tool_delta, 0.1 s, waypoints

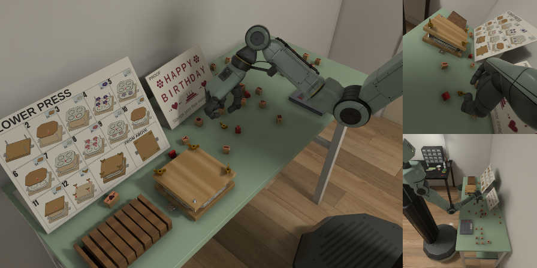R 61 771 896, 2 100 0, -88 2 -47, 15, tips 22 32 129, 23 81 130, 8 52 89, -14 48 79. Base. Camera 823, -1 69 72, 100 1 0

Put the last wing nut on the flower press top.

R493483501497500483499t500500500i500500500m500500499r500500500 B500500501
